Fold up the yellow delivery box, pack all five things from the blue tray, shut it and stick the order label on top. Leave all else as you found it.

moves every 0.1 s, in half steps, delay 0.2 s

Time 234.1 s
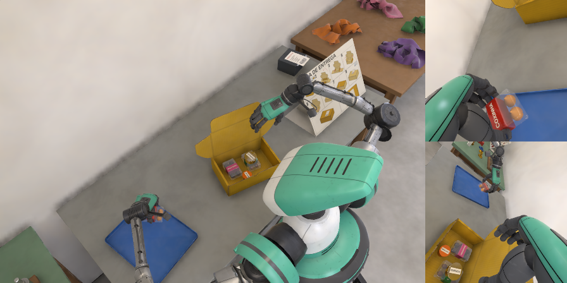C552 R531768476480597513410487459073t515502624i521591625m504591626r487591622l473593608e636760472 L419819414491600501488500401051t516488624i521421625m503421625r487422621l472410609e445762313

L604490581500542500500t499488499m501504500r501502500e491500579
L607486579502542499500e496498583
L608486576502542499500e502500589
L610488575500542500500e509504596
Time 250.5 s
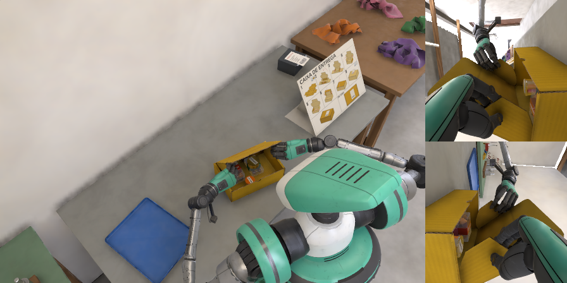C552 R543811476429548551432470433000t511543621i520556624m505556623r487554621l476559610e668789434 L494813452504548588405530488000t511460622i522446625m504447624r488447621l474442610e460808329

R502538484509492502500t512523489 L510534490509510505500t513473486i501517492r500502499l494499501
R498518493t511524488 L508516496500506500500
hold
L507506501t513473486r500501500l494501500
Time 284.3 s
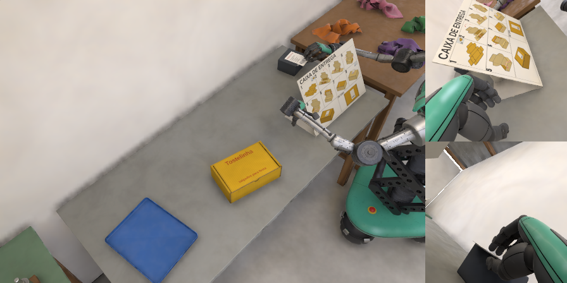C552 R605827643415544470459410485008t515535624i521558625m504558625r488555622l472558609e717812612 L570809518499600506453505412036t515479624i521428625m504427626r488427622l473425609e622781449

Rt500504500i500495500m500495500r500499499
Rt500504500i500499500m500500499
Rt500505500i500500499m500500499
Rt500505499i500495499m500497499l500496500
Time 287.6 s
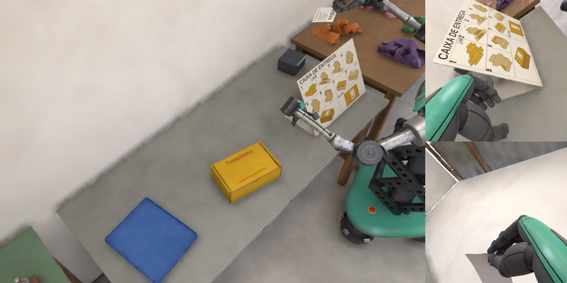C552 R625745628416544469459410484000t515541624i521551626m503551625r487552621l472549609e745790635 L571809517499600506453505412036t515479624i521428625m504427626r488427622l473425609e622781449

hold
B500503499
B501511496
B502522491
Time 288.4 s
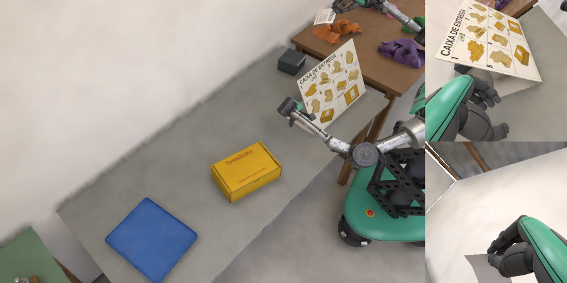C552 R624745625415543471459410486000t515541624i521551626m503551625r487552621l472549609e742790627 L566809515498600506451504413036t515479624i521428625m504427626r488427622l473425609e615781444

B507559476
B507559476
Rt503512496i500491496 B506557477
B506552479
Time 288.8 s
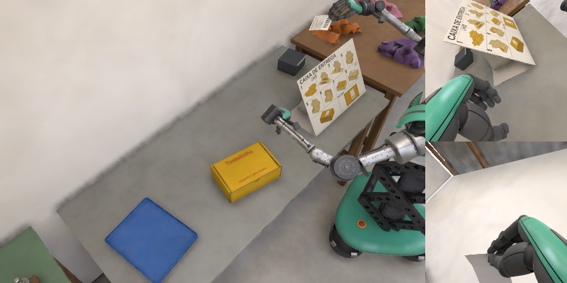C552 R617745613413544476458410488000t515541624i521551626m503551625r487552621l472549609e735790606 L553809507499600506446505416036t515479624i521428625m504427626r488427622l473425609e596781433

B505545482
B503536486
B502525490
B501513494
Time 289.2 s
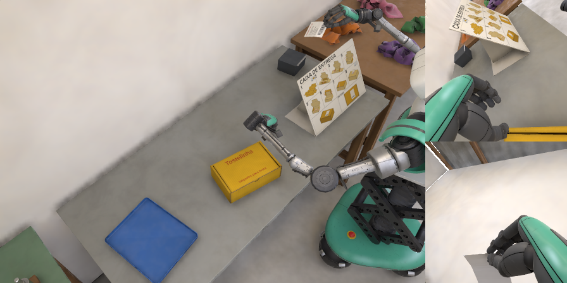C552 R608745599412544482457410491000t516540624i522551625m503551625r487552621l472549609e727790587 L537809498500600507440505420036t515479624i521428625m504427626r488427622l473425609e577781423

B500506497
B499509496
B499519493
B498531489
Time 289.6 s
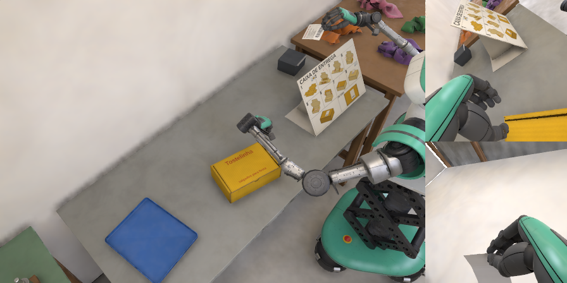C552 R606745596411544484457410492000t516541624i522551625m503551625r487552621l472549609e725790581 L532809496500600506438505422036t515479624i521428625m504427626r488427622l473425609e571781420

B497540485
B497547482
B497551480
B497553479
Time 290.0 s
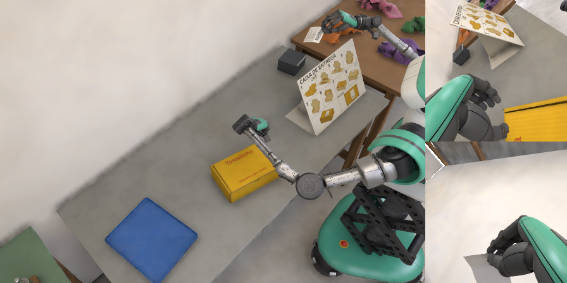C552 R604745589411544487457410494000t516541624i522551625m503551625r487552621l472549609e721790570 L527809492500600506436505424036t515479624i521428625m504427626r488427622l473425609e563781414

B497554478
B497554479
B497551480
B497546482
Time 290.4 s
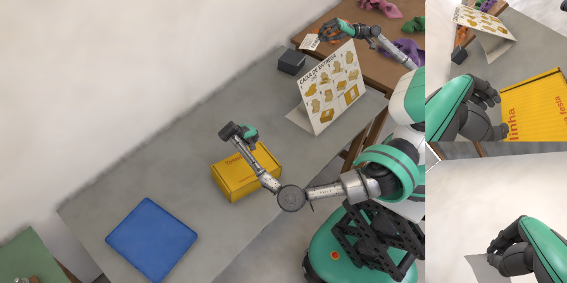C552 R598745575410544493457410496000t516541624i522551625m503551625r487552621l472549609e714790549 L515809483500600506431505428036t515479624i521428625m504427626r488427622l473425609e546781403

B497539484
B498530488
B499521492
B499511496
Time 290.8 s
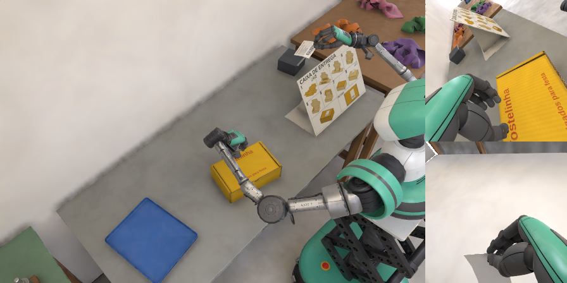C552 R591745563410544498456410498000t516541624i522551625m503551625r487552621l472549609e706790531 L503809476501600507427505432036t515479624i521428625m504427626r488427622l473425609e530781395

B499505498
B498508496
Rt501512496i498490496m501496498 B495517492
B493527489
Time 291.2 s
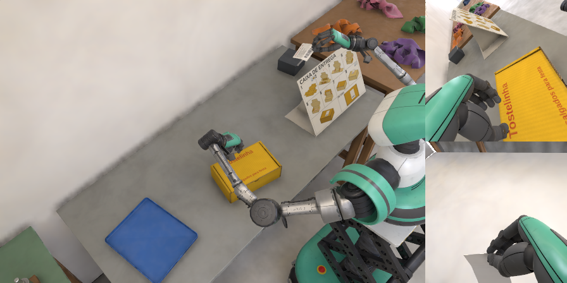C552 R589745560410544499456410499000t516541624i522551625m503551625r487552621l472549609e704790526 L500809474501600506426505433036t515479624i521428625m504427626r488427622l473425609e525781392

B491535487
B490542484
B489546481
B489549480
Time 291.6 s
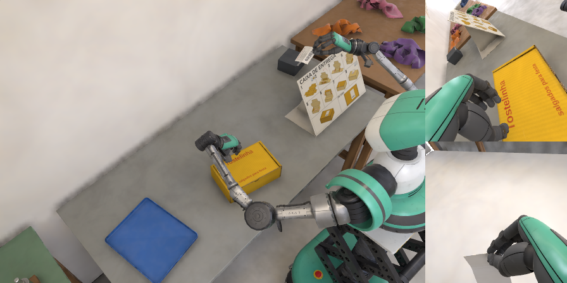C552 R588745553410544502456410501000t515541624i521551626m504551625r487552621l472549609e701790515 L496809470501600506424505435036t515479624i521428625m504427626r488427622l473425609e518781387

B488550479
B488551479
B488549480
B489546481
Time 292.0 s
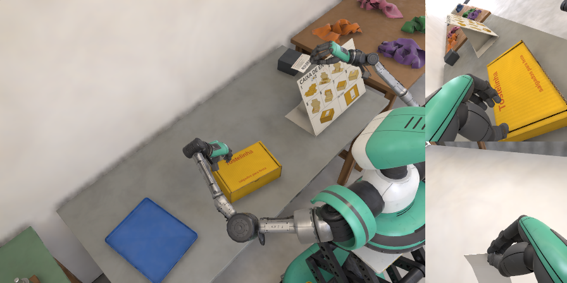C552 R584745541410544507457410503000t515541624i521551626m504551625r487552621l472549609e693790494 L488809463501600506421505439036t515479624i521428625m504427626r488427622l473425609e504781378

B490541483
B492535486
B493527489
B495519492
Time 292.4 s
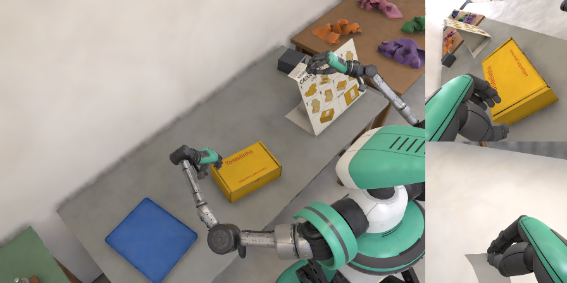C552 R577745525411544513457410506000t515541624i521551626m504551625r487552621l472549609e685790474 L476809454502600506417505445036t515479624i521428625m504427626r488427622l473425609e489781369

B497510496
hold
hold
hold
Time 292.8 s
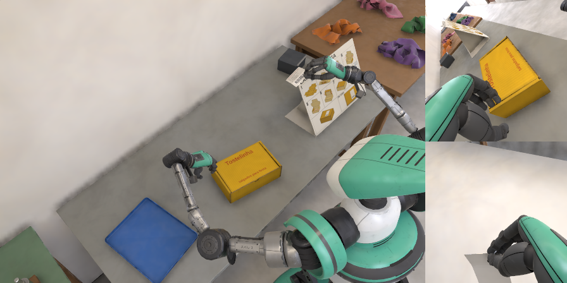C552 R574745519411544515457410507000t515541624i521551626m504551625r487552621l472549609e681790466 L472809451502600506415505447036t515479624i521428625m504427626r488427622l473425609e483781366

hold
hold
hold
hold
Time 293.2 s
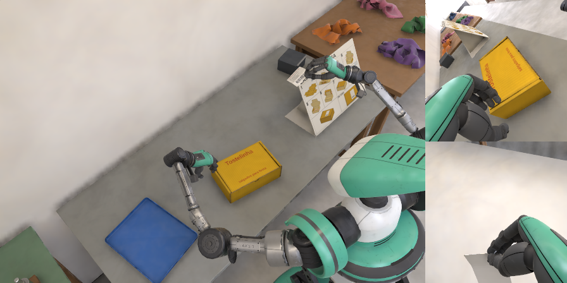C552 R575745520411544515457410507000t515541624i521551626m504551625r487552621l472549609e681790466 L472809451502600506415505447036t515479624i521428625m504427626r488427622l473425609e483781366

hold
R472530468500496500500 L509502508
R443560435500494500500 L515506517
R430572423 L518510519500498500500
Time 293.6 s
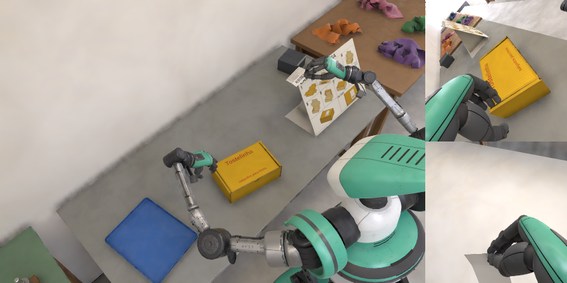C552 R575745520411544515457410507000t515541624i521551626m504551625r487552621l472549609e681790466 L472809451502600506416505447036t515479624i521428625m504427626r488427622l473425609e483781366

R428566425500498500500e497520489 L516508521
R425564425e494510497 L518508519
R425564427500498500500e489504503 L518508519500498500500
R425564427 L518508519
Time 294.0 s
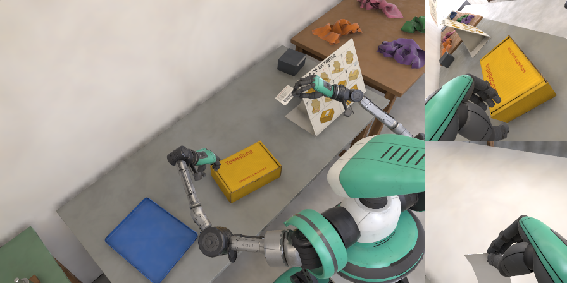C552 R561759505411544512457410506000t515541624i521551626m504551625r487552621l472549609e680796463 L475811455502600506416505446036t515479624i521428625m504427626r488427622l473425609e484782368

R427562429500496500500 L518508519
R433558434500494500500e462518508 L515508517
R439554443500494500500e449554488 L513506515500498497500
R440556441500496500500e437578468 L510504512
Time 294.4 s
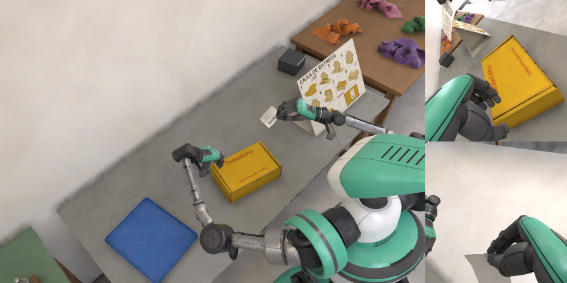C552 R544773489411544511457410505000t515541624i521551626m504551625r487552621l472549609e677796465 L479813459502600506416505445036t515479624i521428625m504427626r488427622l473425609e485783371

R433558434500496500500e431582454 L506500505500500500500
R428560427e424580440
R428560422e423578425 L500498500
R444548434e437562430
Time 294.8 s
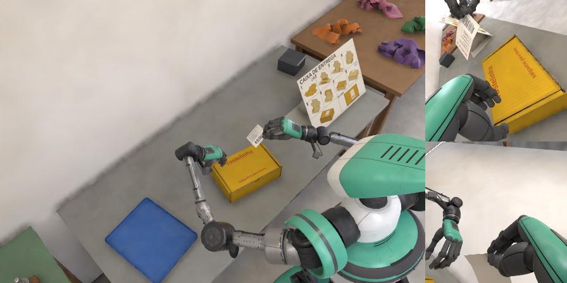C552 R530786475410543507457410504000t515541624i521551626m504551625r487552621l472549609e664811459 L482814462503600505417505445036t515479624i521428625m504427626r488427622l473425609e485784373

R471524467
hold
hold
hold
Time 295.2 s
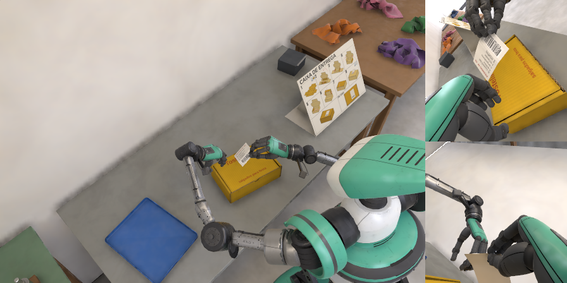C552 R518795462410543507457410503000t515541624i521551626m504551625r487552621l472549609e651823446 L481814462503600506417505445036t515479624i521428625m504427626r488427622l473425609e485784373

hold
R489520500 Lt500499500i500501500m500501500r500502500l500502500
R480542503 Lt501495500i500502500m500502500r500503500l500503500
R486544503 L506500503t500498500m500503500l500502500
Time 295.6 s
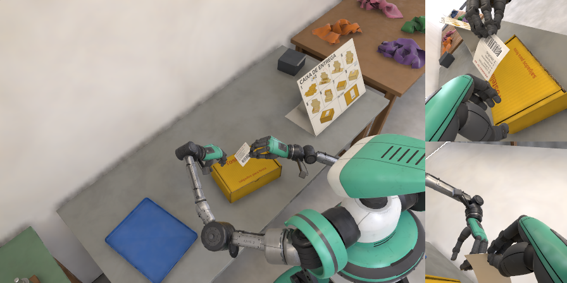C552 R518795463410543507457410503000t515541624i521551626m504551625r487552621l472549609e651823447 L482814462503600506417505445036t515479624i521428625m504427626r488427622l473425609e485784373

R497536503 L510502507t501494499i500503499m500502499r500503500l500503500
R508530497 L522504512t501486497i500508499m500505499
R518530495 L533506517497500500500t500501500i500501500m500501500r500503500l500503500
R521532495 L543508524t500496500i500502500m500502500
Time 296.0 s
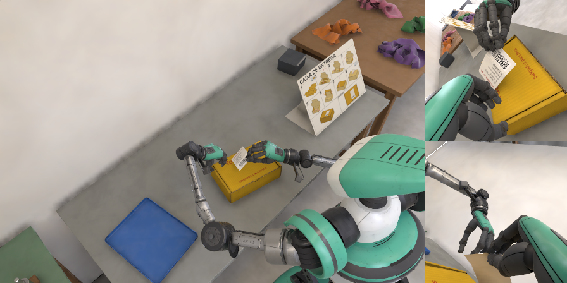C552 R516804463410543507457410503000t515541624i521551626m504551625r487552621l472549609e652820450 L482814463503600506417505445030t515475624i521430625m504430625r488430622l473427609e485784373

R520534497 L548508528497500500500t499505502i500499501r500502500l500502500
R518534498 L548508528t500498500i500501500r500502500l500502500
R516532498 L546508530499500501500t501489497i500506499m500504499r500502500l500503500
R513532498 L548510528497500500500t500501500i501500500m500501500r500502500
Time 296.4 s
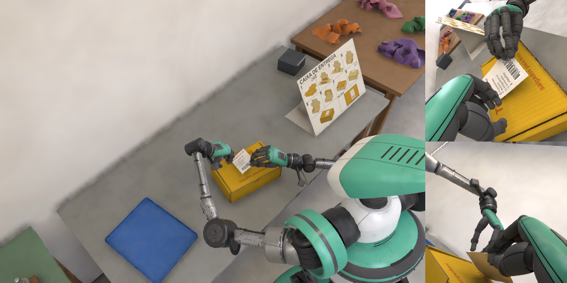C552 R520811462410543507457410503000t515541624i521551626m504551625r487552621l472549609e657818453 L491816467503600503417504445022t515470624i521433625m504432625r488433622l473430609e487786377

R510528501 L545510525t500495499i500503500m500501500
R506516503 L537514521t499506502i500499501m500501501
Rt501509497i499492497m500497498 L529520516500500500500t500498500i500502500m500501500
R499498499t500503499i500497499m500499499 L519522509t501490497i500506498m500504499
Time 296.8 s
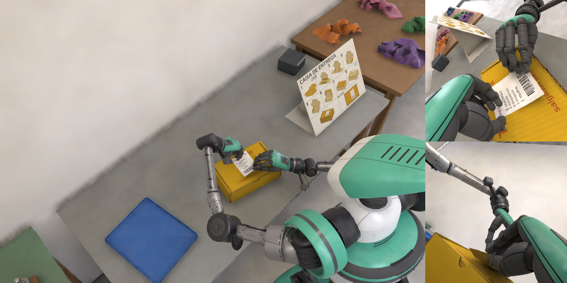C552 R522818462410543507457410503000t515541624i521551626m504551625r487552621l472549609e660816455 L501818473502600502417503445017t515467623i521436625m504434625r488435622l473433609e490788382

Rt500499500i500501500m500501500r500501500 L513522507t500502501i500499500m500501500
R499496499t500499500i500501500m500502500r500502500l500502500 L506520503i500498501e500500500
R499494499m500501500r500501500l500501500 L501516501
R497494500t500499500i500501500r500501500l500502500 L499510499t499506501
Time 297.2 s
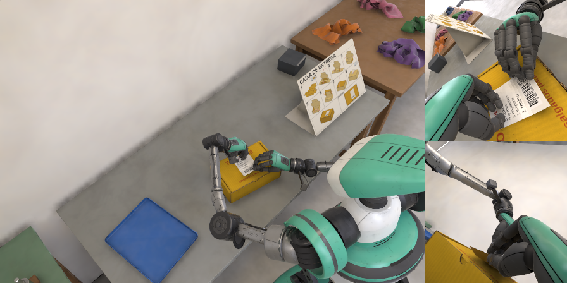C552 R523818462410543507457410503000t515540624i521552626m504552625r487551621l472549609e660815455 L506822476502600501417503445009t516463622i521440624m504437625r488435622l473433609e492790384

R497496500t501498500i500503500m500502500r500503500l500503500 Lt499506501
R497496500t501491500i500511500m500509500r500509500l500509500 Lt499507501i500498500
R497496500t501490500i500509500l500510500 Lt499508501
Rt501490500 Lt499508502i500497501
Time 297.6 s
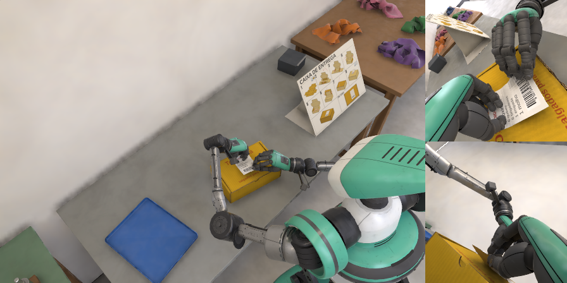C552 R522817462410544507457410503000t514538624i521553626m504553625r487553621l472551609e660815455 L506823476502600502417503444013t516466623i521438625m504437625r488435622l473433609e492789384

Rt501493500r500503501l500507500 Lt499509502i500497501m499499501
Li500497501
Rt500499500 Lt498509502m499498501
L496512499t498509502i500497501
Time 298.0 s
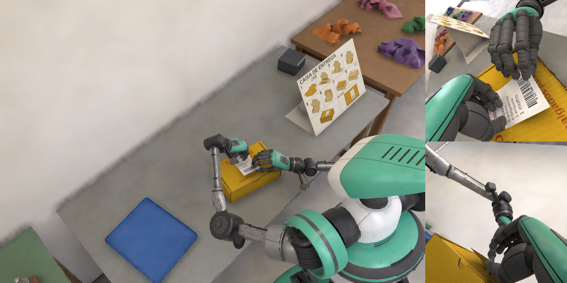C552 R522817462410543507457410503020t516527624i521562626m504562625r487562621l472562609e659816455 L507823476503600502417503444015t516467623i521437625m504437625r488435622l473433609e492789384

Rt499503500i500501500m500501500r500501500l500501500 Lt498510502i500499500m500499500
R504500496t499503500 Li500501500
R510498493i500502500m500502500r500502500l500502500 Lt498510502m501499500
R512496490t501502500m500502500 Lm501500500
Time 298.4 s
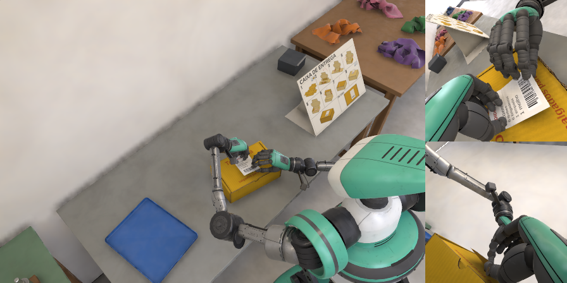C552 R522817462410543507457410503021t515526624i521562626m504562625r487563622l472565609e659816455 L507823476502600502417503445018t515469624i521434626m503436626r488435622l473433609e492789384

R517496485t502501499i500502500m500503500r500502500l500503500 Lt497511502
R522494482r500502500 L497512497m500501500
R521492484t501499500i500502500m500502500 Lt496511502
R519490482t500497501i500503500m500503500r500503500l500502500
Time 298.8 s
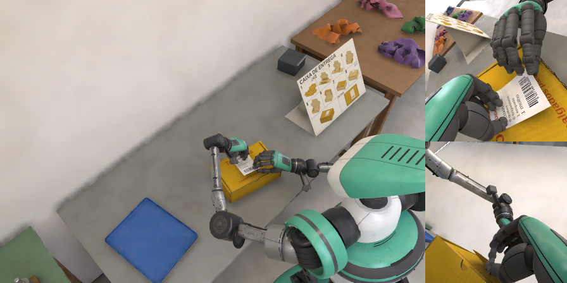C552 R524816460410543507457410503021t514528624i521564626m504564625r487565622l472567609e662817453 L506823477502600502417503444018t516469624i521436626m504435626r488435622l473433609e492789384

R518490481m500502500
R511494488 Lt497510501
hold
hold
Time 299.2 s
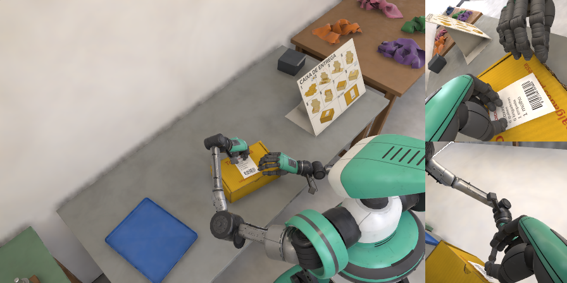C552 R529814456410543507457410503026t515526625i521567626m504568625r487568622l472569609e667819448 L507823477502600502417503445019t515470625i521436626m504436626r488435622l473433609e492789384

R497500500
hold
R500498500t500499500i500501500m500501500r500501500l500502500 L494512497t497512501i500499500m500498500r500498500l500499500
R521488498t500493500i500507500m500507500r500507500l500507500 L497498494
R545474496t500499500i500501500m500501500r500501500l500501500 L501484490t497512501r500499500
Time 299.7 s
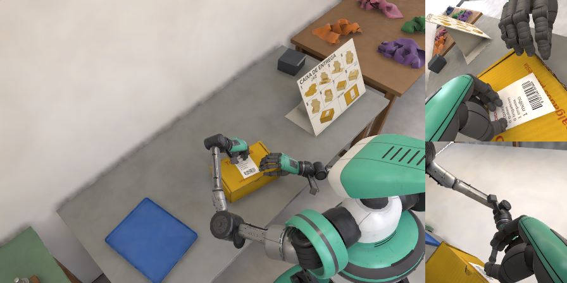C552 R530814455410543507457410503027t515526625i521568626m504568625r487569622l472570609e667819447 L507823477502600502417503444019t515470624i521436626m504436626r488435622l473433609e492789384

R558466494t500495500i500505500m500505500r500505500l501505500 L519482482t499506501
R558464494t500492500i500508500m500508500r500508500l501508500 L536490473t501494500
R538476495t500488500i500512500m500512500r500512500l500512500 L530504476t502491499
L515512484
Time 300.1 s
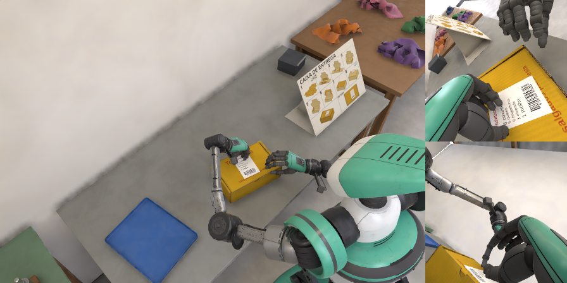C552 R536810455410544507457410503034t515522625i521571626m504571625r487572622l472573609e675817445 L507821475502600501417503444032t513481625i521435626m504434626r488434622l473432609e491789382

R499500501 L505518491t501495499
L501520496
L503512497t501499500
L503508497t501501500i500498500m500498500r500498500l499498500
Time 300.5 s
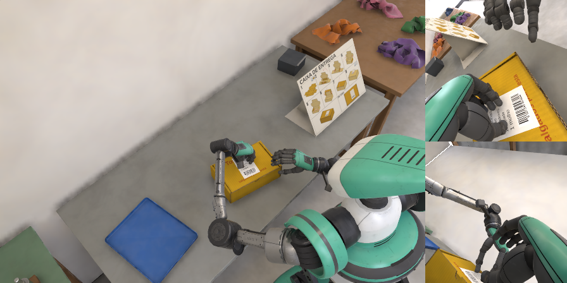C552 R543806454410543507457410503057t515511625i521583626m504583625r487583622l472585609e680815444 L513823471502600502417503444024t514473625i521435626m504434626r488434622l473432609e490792378

L504496493t502502500l499497500
L508484486r500498500
L515482473500500500500l500499500
L521492463
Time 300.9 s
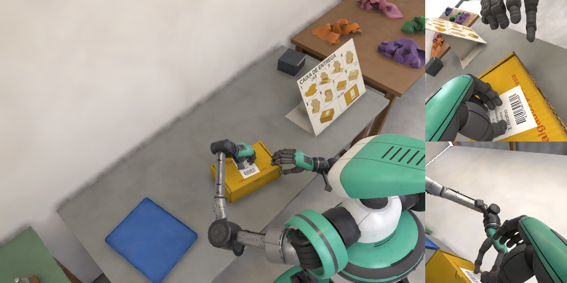C552 R543806454410543507457410503057t515511625i521583626m504583625r487584622l472585609e680815444 L513823470502600501417503445025t515474624i521433626m504433626r488432622l472430609e490792377

L516504471
L508512486
L505518494t499500500
L503518497
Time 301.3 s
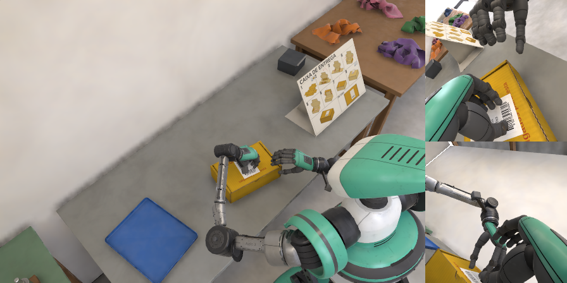C552 R543806454410543507457410503057t515511625i521583626m504583625r487584622l472585609e680815444 L516821464502600502417502444027t516475624i521433626m504432626r488432622l472429609e489792372

L501510496
L500508497
hold
Lt501500501
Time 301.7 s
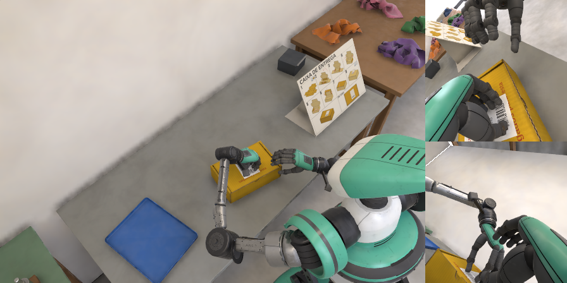C552 R543806454410543507457410503057t515511625i521583626m504583625r487584622l472585609e680815444 L517824463502600502417503444027t515474624i521433626m504432626r488432622l472429609e489793370

L500508500t501501501
Lt501501501
Rt500498500i500502500m500502500r500502500l500503500 L500506500t502502500i500498499m500499499r500499500l500499500
R499490501t500497500i500503500m500503500r500503500l501502500 L499492499t502504500i500497499m500498499r500498500l500498500
R500482500i500502500m500502500r500502500l501502500 L496472496t502503500i500499500m500499500r500499500l500499500
R501476499t500495500i500505500m500505500r500505500l501502499 L477460484506498500500t500506500i500495500m500495500r500495500l500495500
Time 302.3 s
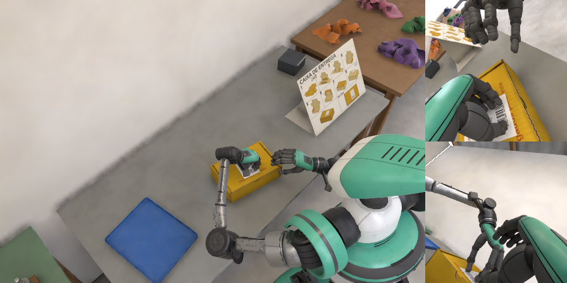C552 R543806454410543507457410503058t515510625i521583626m504583625r487584622l472586609e680815444 L517824462502600501417502445026t514474624i521432626m504432625r488431622l472429609e489793370

R501476499t500497500i500503500m500503500r500503500 L455462469508496500500t499502500i500497500m500497500r500497500l500497500
R501476499t500493500i500507500m500507500r500506500l500506498 L432468453511494500500t499507500i500493500m500492500r500493500l500493500
R501476499t500496500i500503500m500503500r500503500l499504499e492514485 L417472442513492501500t500501500i500498500m500498500r500498500l500498500e477472416
R501478499t500493499i500507499m500507500r500507500l499506498e491514483 L413474438513492501500t500506500i500494500m500494500r500494500l500494500e482466411
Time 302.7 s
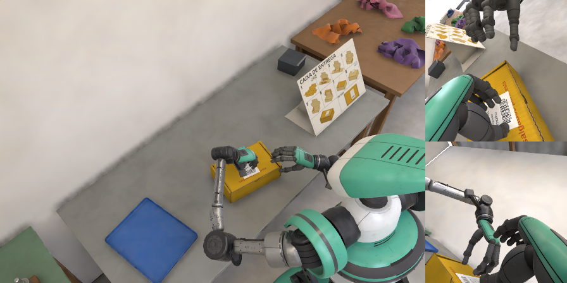C552 R543802454410544507457410503067t515506625i521588626m504588625r487589622l473589609e679817442 L512817459502600505418504443036t516479625i521428625m504428625r488427622l473425609e486791366

R500478500e491512486 L412474439514492500500t500501500i500499500m500499500r500499500l500499500
R501486501i500504500e494508492 L413474441516492501500t500507500i500493500m500493500r500493500l500494500
Re497504497 L417476442513492501500t500508500i500492500m500492500r500492500l500492500
R500500500 L446484464507494501500t500508500
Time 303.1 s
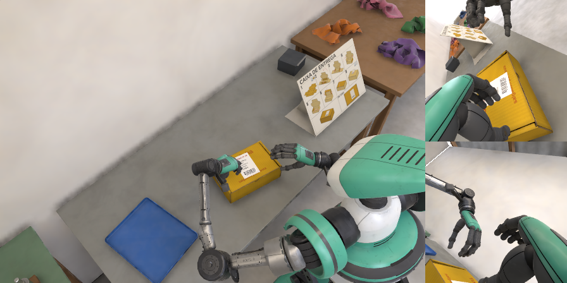C552 R543798454410544507457410503078t515500625i521594625m504594625r487594622l472595607e677820439 L496812448501599514421509440044t515483625i521423625m504423625r488423622l473421609e483784347

L480494487
L499500499
hold
hold
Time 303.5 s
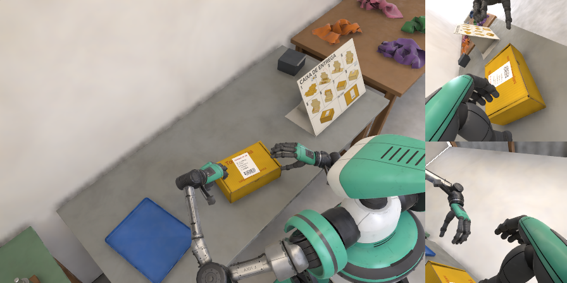C552 R543796454410543507457410503083t515498624i521596626m504596625r487596622l472596606e677820438 L482807439499597522424514436060t515491625i521415625m504415625r487415622l472412609e482778337

hold
hold
L500502500
hold
hold
